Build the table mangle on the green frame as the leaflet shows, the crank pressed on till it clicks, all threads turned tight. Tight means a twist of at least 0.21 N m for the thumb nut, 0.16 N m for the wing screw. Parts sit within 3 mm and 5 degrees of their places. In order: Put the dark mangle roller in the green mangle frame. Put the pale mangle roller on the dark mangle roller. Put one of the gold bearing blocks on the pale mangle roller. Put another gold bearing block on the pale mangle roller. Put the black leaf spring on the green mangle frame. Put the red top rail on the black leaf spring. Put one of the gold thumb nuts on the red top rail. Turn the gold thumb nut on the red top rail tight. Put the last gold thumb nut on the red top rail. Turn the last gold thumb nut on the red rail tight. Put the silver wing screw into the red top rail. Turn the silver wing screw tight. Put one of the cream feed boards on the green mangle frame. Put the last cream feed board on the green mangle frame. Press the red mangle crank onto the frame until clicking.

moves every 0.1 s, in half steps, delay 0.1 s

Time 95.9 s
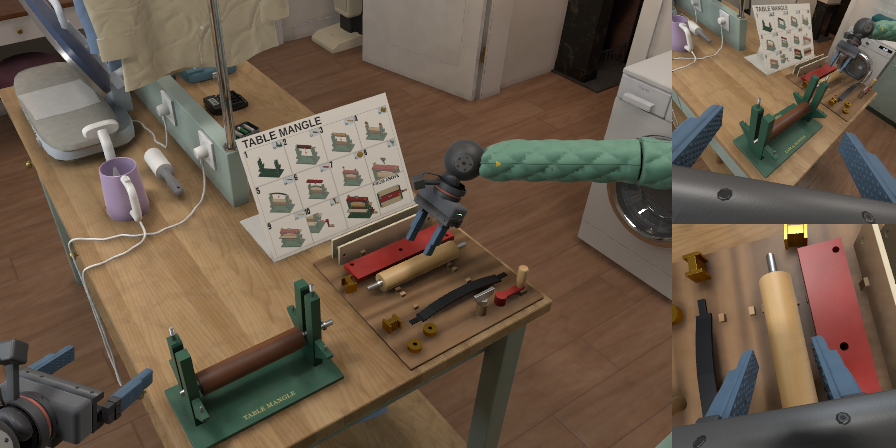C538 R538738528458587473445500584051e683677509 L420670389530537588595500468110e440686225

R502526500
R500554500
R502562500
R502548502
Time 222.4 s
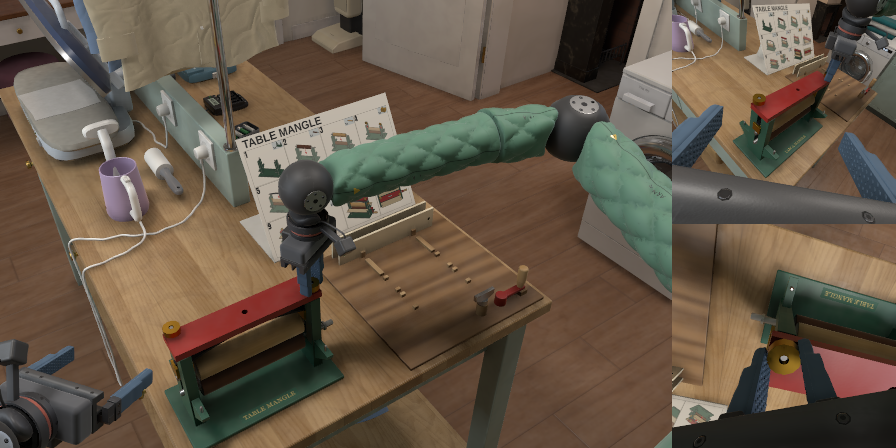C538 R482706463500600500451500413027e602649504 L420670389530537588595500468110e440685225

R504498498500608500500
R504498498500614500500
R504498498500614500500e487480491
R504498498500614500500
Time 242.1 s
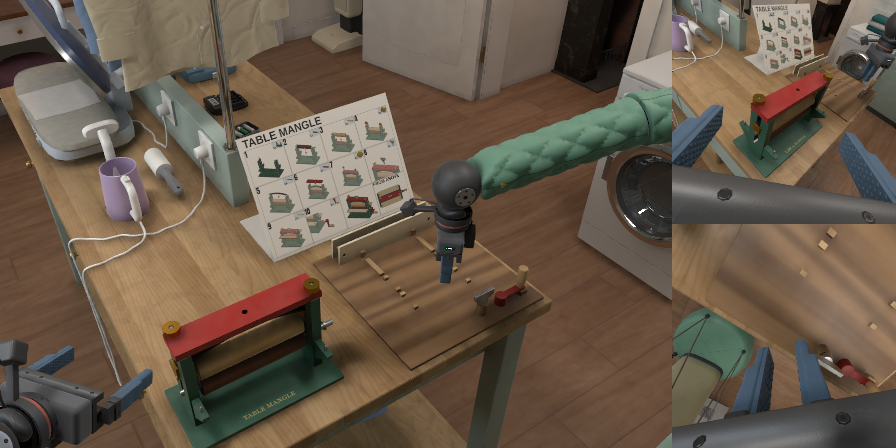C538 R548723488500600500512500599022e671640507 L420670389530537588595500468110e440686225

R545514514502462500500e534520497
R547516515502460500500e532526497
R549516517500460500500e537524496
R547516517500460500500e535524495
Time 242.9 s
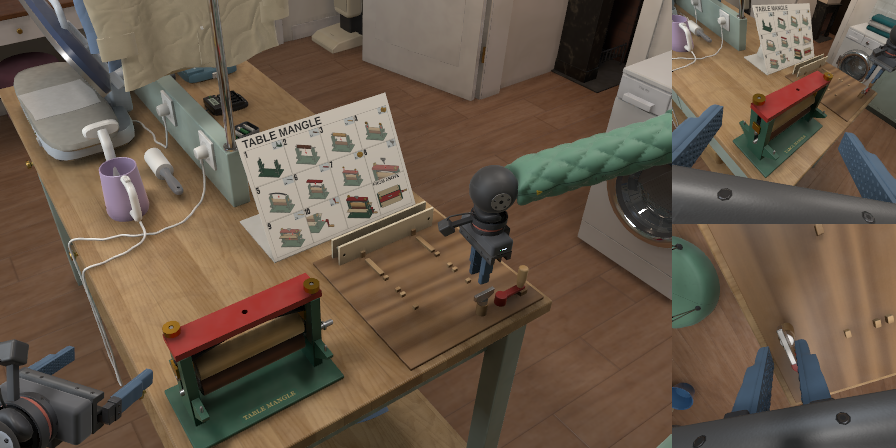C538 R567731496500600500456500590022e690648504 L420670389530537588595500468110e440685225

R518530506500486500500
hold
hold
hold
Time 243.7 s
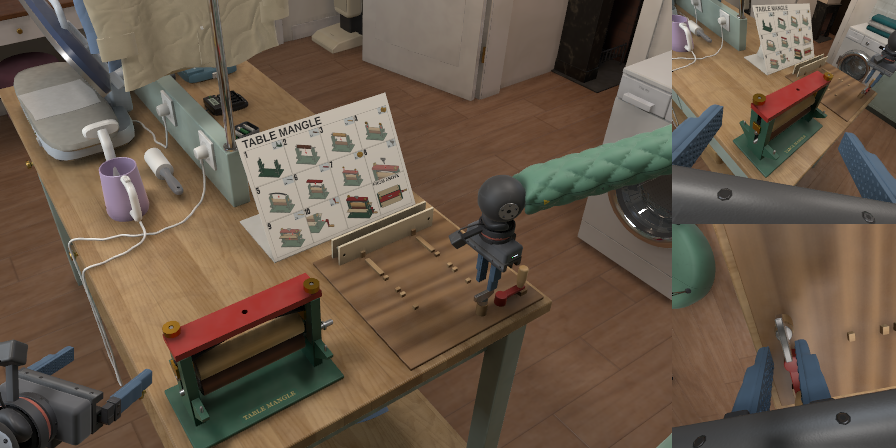C538 R570737497500600500446500584022e694652503 L420670389530537588595500468110e440685225

R502540498
R502540500
R502532498e481510508
R504518498e487502505
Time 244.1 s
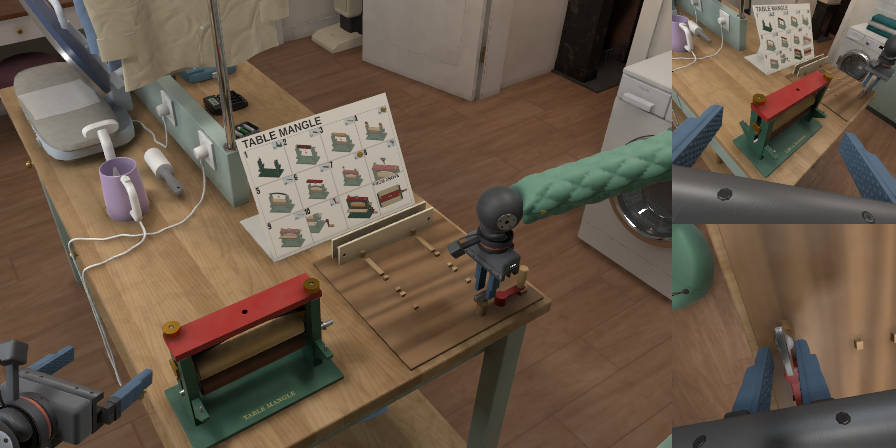C538 R570745497500600500446500584022e692655504 L420670389530537588595500468110e440685225

R504504500
hold
R502498500
R502500500500500500478
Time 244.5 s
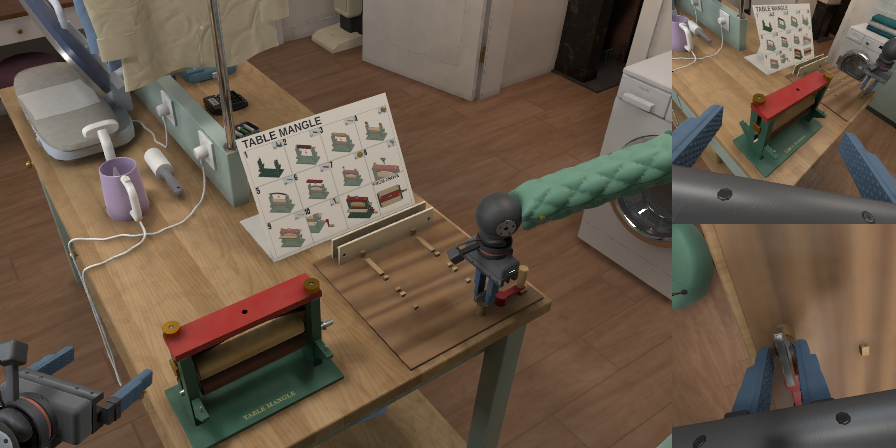C538 R570747497500600500446500584022e692655504 L420670389530537588595500468110e440686225

hold
hold
hold
R504496498
R504488498
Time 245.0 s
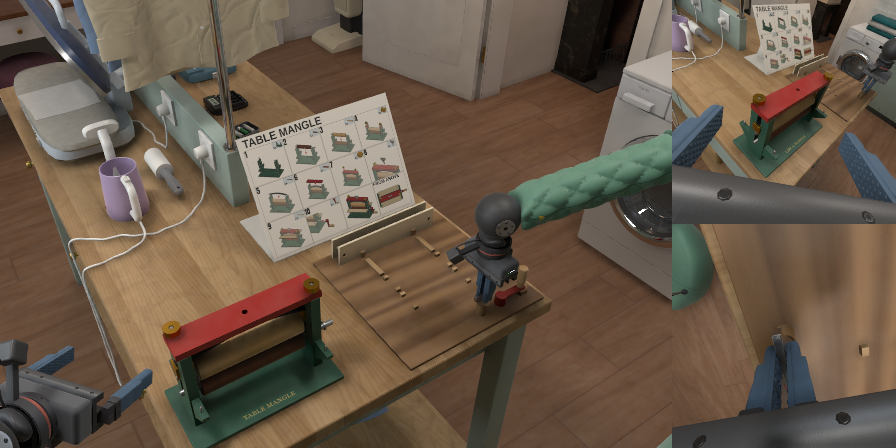C538 R570747497500600500446500584007e691655504 L420670389530537588595500468110e440686225

R502474498
R502454498
R502436500
R504426500e501472494
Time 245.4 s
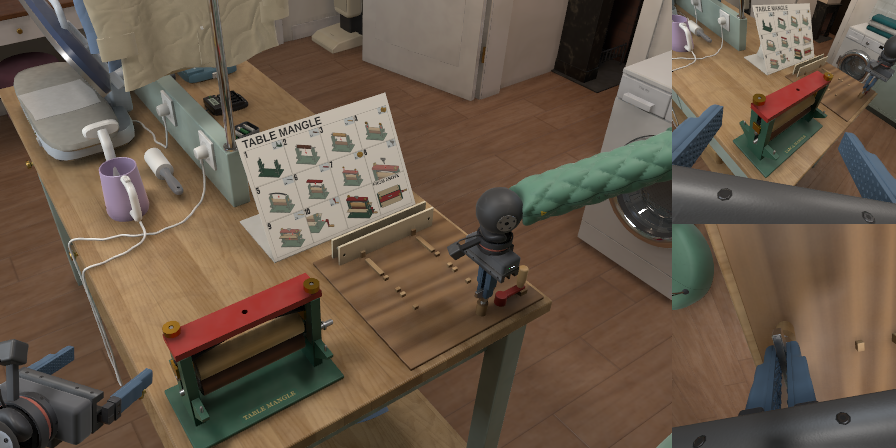C538 R570743497500600500446500584007e692654504 L420670389530537588595500468110e440686225

R504428500e499470494
R502454498
hold
hold
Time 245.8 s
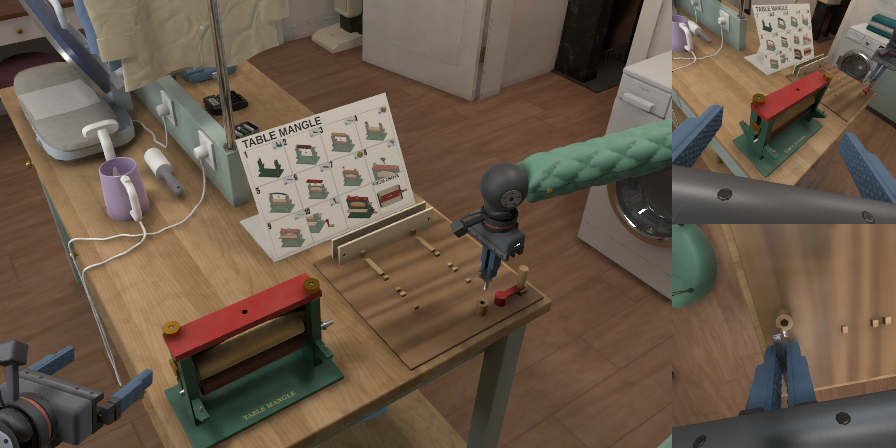C538 R570730497500600500446500584007e695649502 L420670389530537588595500468110e440686225

hold
R498454498
R491410493
R464404482e457454506
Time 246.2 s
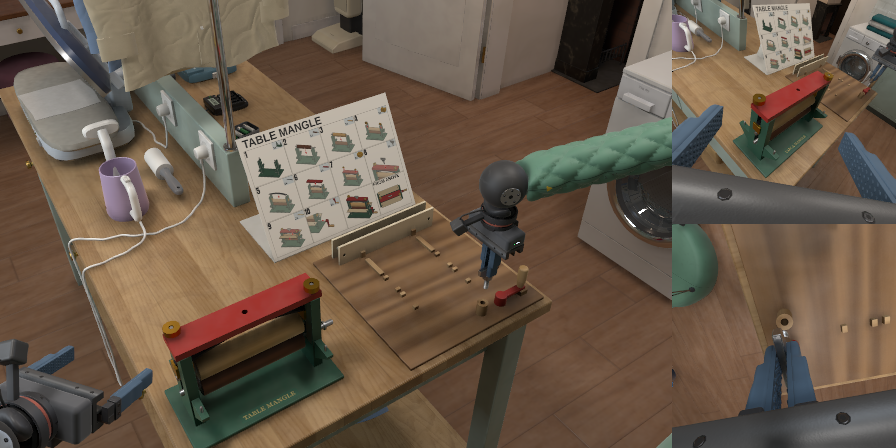C538 R570727497500600500446500584007e695648502 L420670390530537588595500468110e440686225

R434426472500500498500e420448516
R413448465e393450522
R405462463e388458519
R405466463500498500500
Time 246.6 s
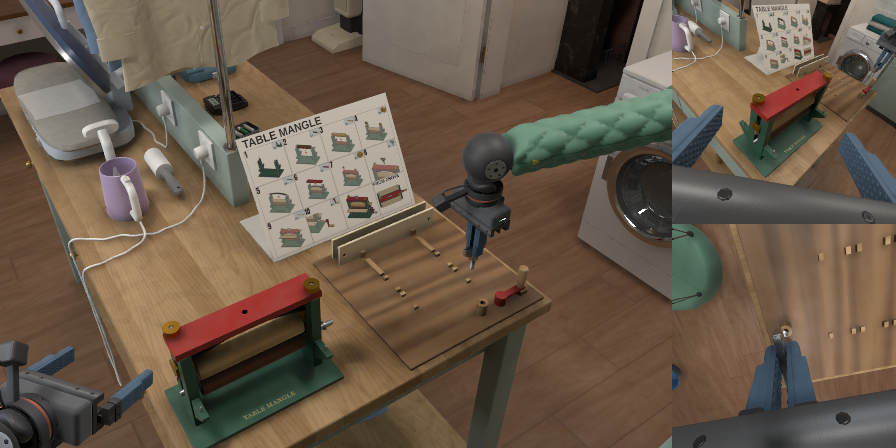C538 R558711492501600500446500584007e682638503 L420670389530537588595500468110e440685225

R407466461500498500500
R405466461e381466506
R405466461500500500500
R403466460502500498500
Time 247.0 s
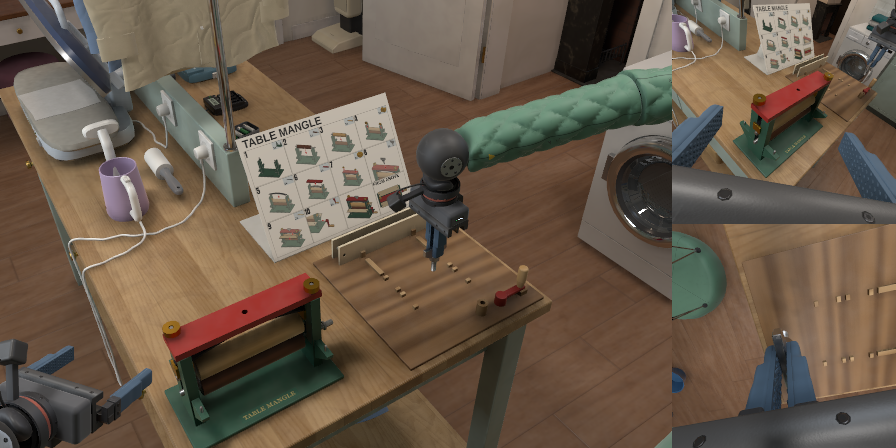C538 R537705484502600500445501583007e660630505 L420670390530537588595500468110e440685225

R405468461
R403466460e383478489
R405466463500500500500e385478483
R407466463e386482479
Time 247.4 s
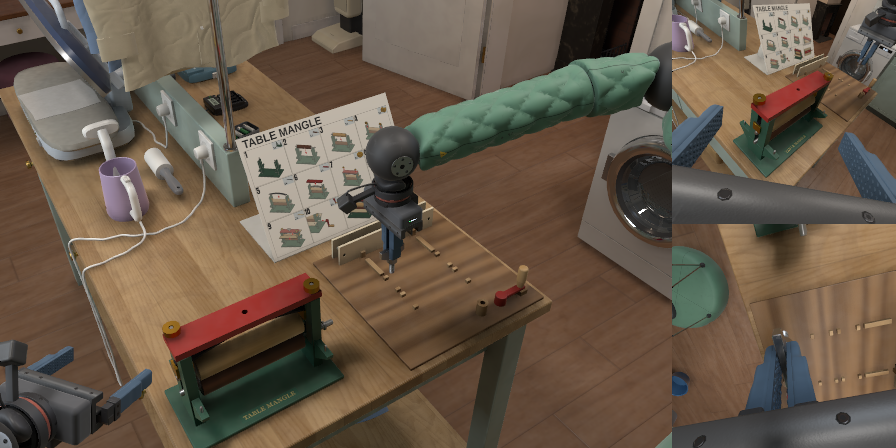C538 R516698475503600501445501583007e637624503 L420671389530537588595500468110e440685225

R407466461500500500500e386488477
R405466461500498500500e386490473
R405466461500498498500e385492467
R403466460e385494463
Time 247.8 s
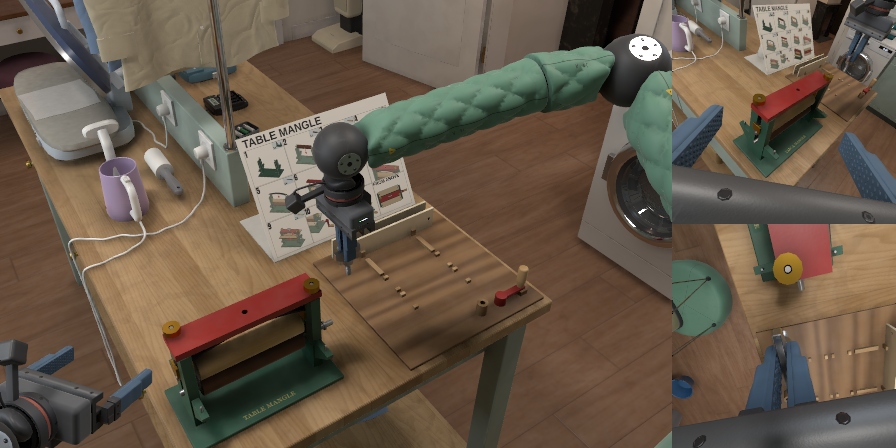C538 R496691467504600501445502583007e616619498 L420670389530537588595500468110e440685225

R403466460e387496459
R405466461502500500500
R405468461
R407472463
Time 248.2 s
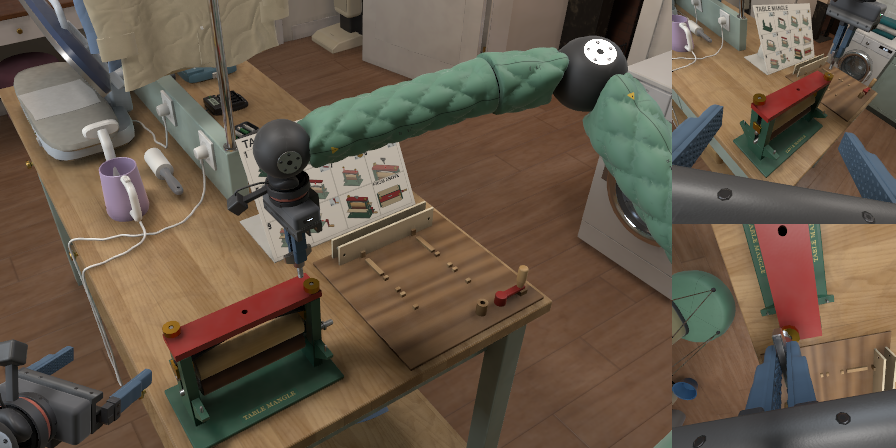C538 R475685458506600501444502583007e595617489 L420670389530537588595500468110e440685225

R413482463500500500500
R432512471
R454544479e432534473
R479568492e451538487
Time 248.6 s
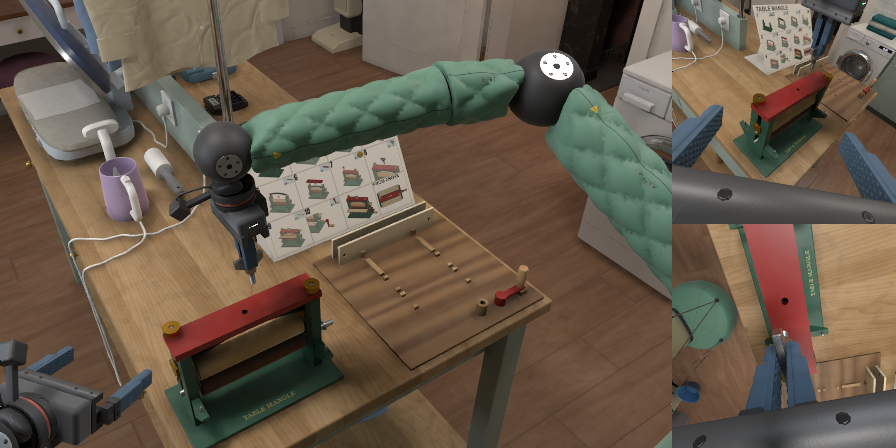C538 R457683450507600502444502583007e577618480 L420670389530537588595500468110e440685225

R498568498500500500500
R506546501
hold
hold
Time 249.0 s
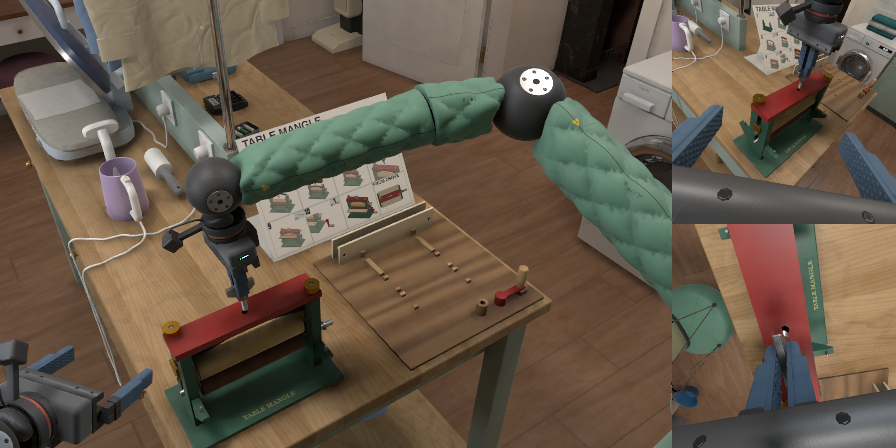C538 R453696449507600502444503583007e573624480 L420670390530537588595500468110e440685225

hold
hold
hold
hold
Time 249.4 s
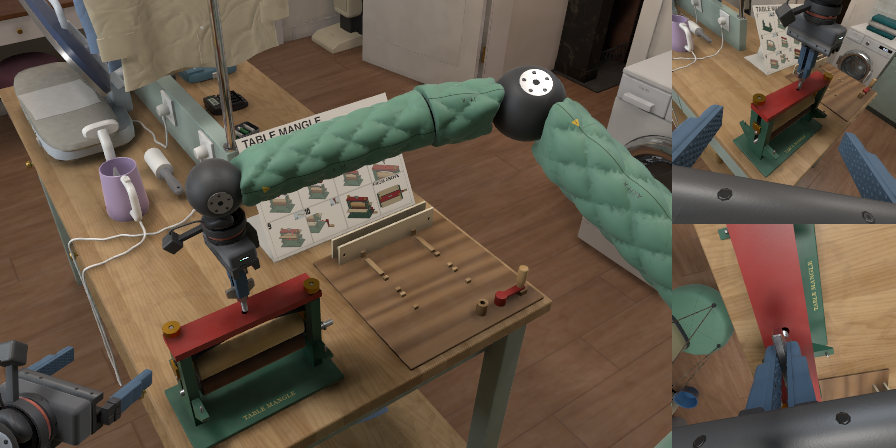C538 R453696449507600502444502583007e572624480 L420670389530537588595500468110e440685225

R504496502
hold
hold
hold
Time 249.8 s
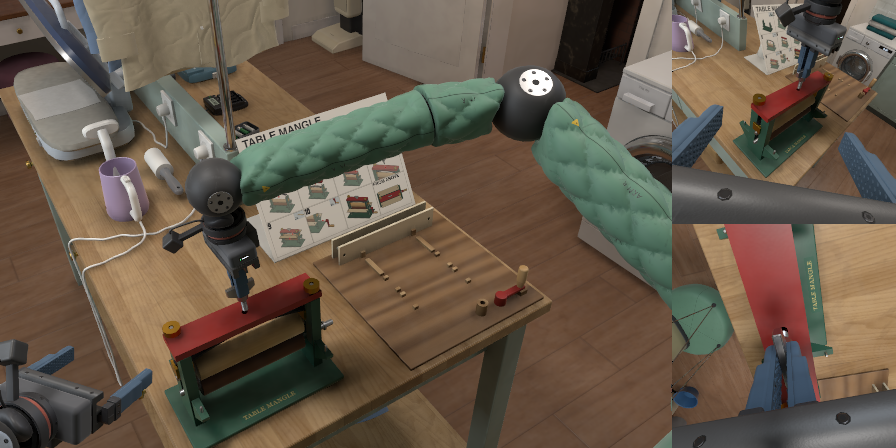C538 R453696450507600502444502583007e573624480 L420670389530537588595500468110e440685225

R502494498497500506500
R502492498495498512500
hold
R504494500498500504500
hold
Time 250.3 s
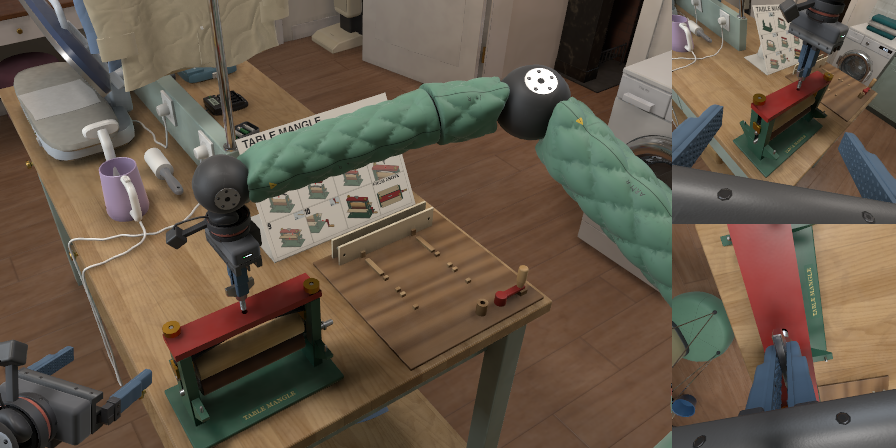C538 R453696450502600499444502583007e575625482 L420670389530537588595500468110e440685225

hold
hold
R504496498
R506496499
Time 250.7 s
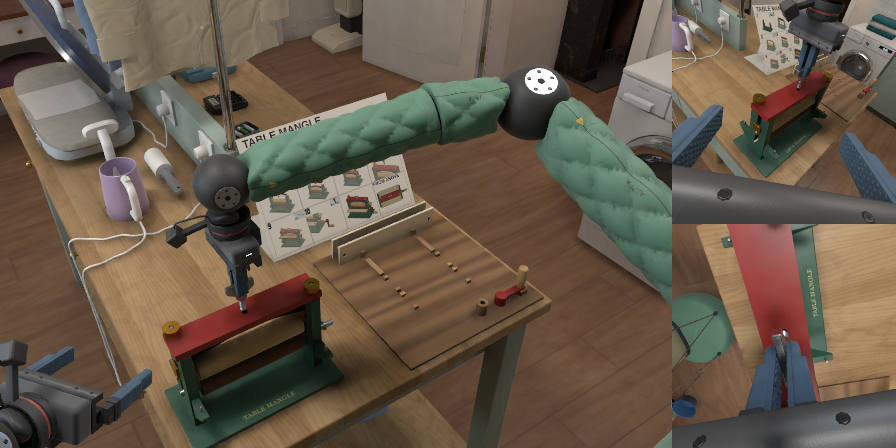C538 R453696449502600499444502583007e575625482 L420670389530537588595500468110e440685225

R506498499
hold
hold
R502496498
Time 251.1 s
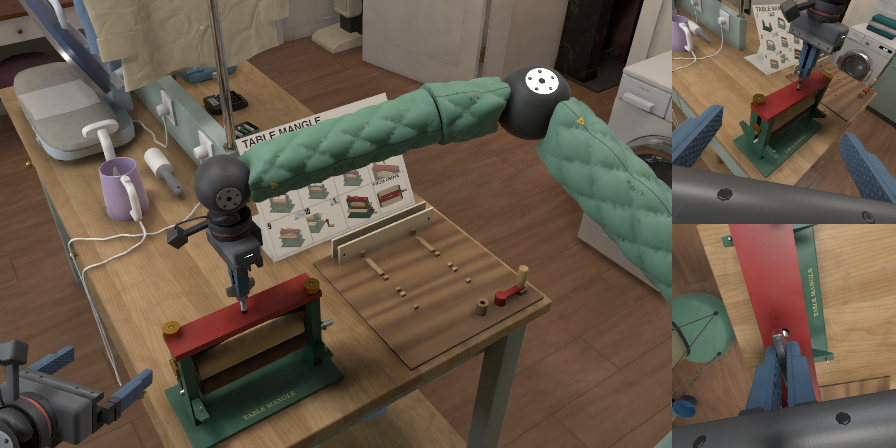C538 R453696449502600499444502583007e575625482 L420670389530537588595500468110e440685225

hold
R504498498
R504504498
R504510498
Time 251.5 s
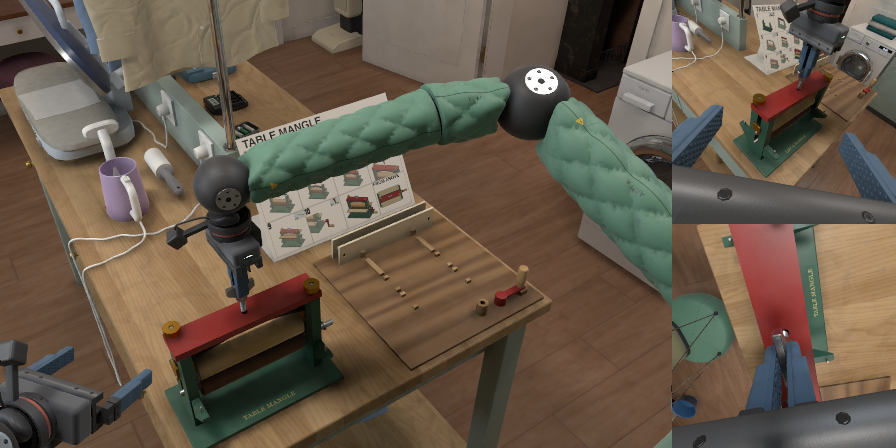C538 R453696449502600499444502583007e575625482 L420670389530537588595500468110e440685225

R504514498
R502514500
R502522500
R502530500
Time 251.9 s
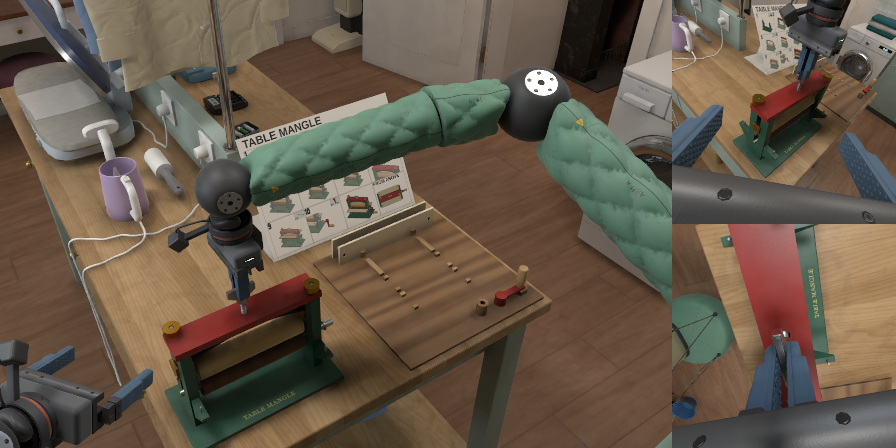C538 R453697449501600499444501583007e575626483 L421670389530537588595500468110e440685225

R502538500
R502542500
hold
hold
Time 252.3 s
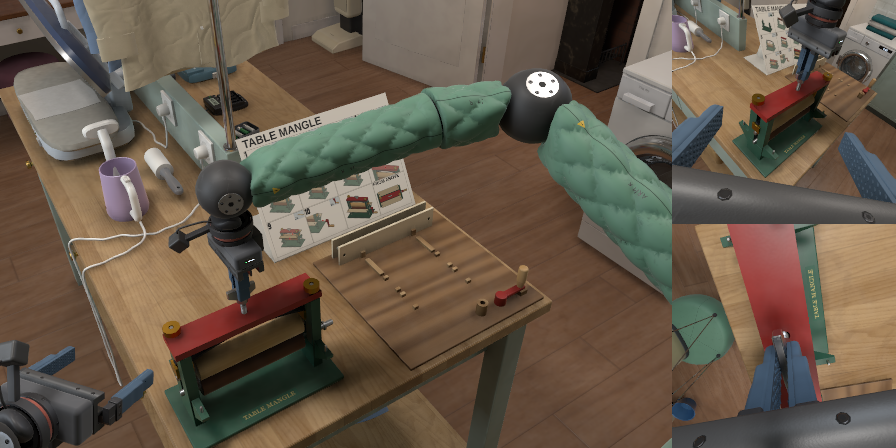C538 R453698449501600499444501583008e574627483 L421670389530537588595500468110e440685226

hold
hold
R502522500
R502504500
R502486500
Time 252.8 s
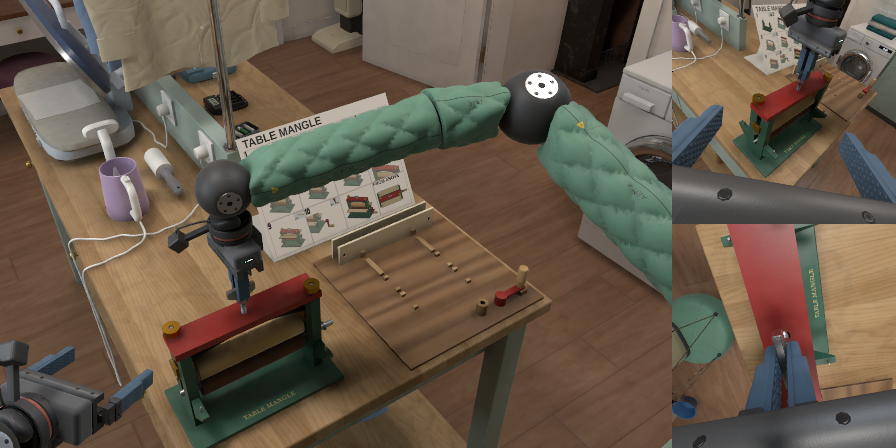C538 R453698449502600499444502583007e574627483 L420670389530537588595500468110e440685226

R504472500
R508470497
hold
hold
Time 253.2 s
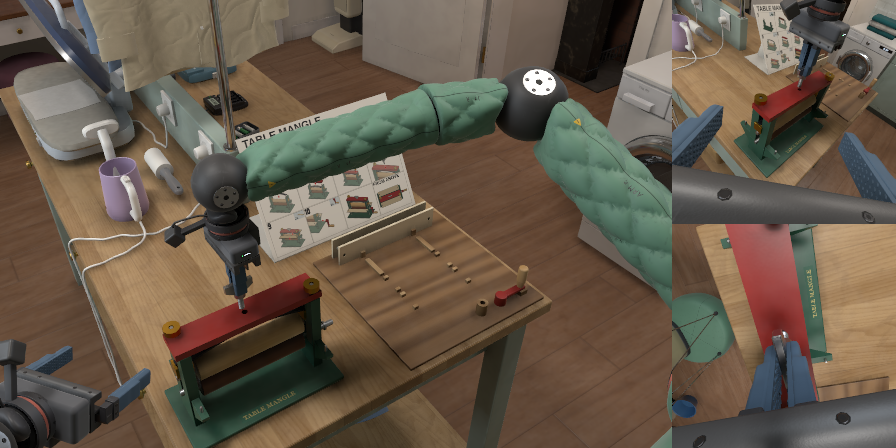C538 R453695450502600499444502583007e575625482 L420671390530537588595500468110e440685225

hold
hold
R502498500
R502496500
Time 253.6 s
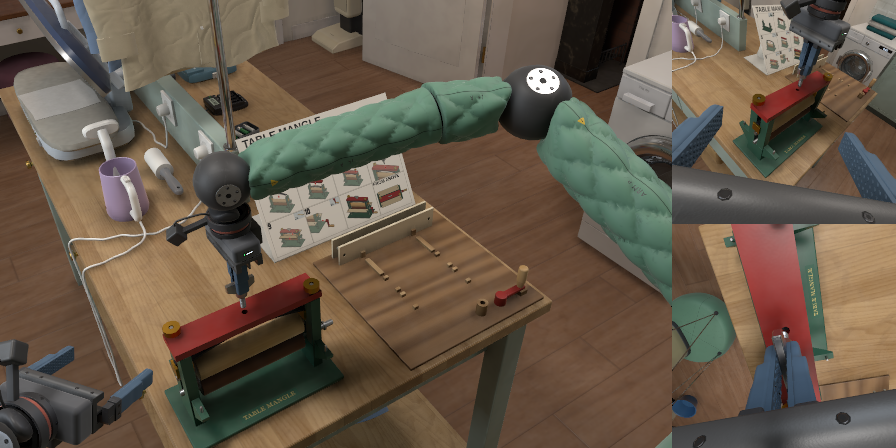C538 R453694449502600499444502583007e575625482 L420670389530537588595500468110e440685225

R502496500
hold
hold
hold
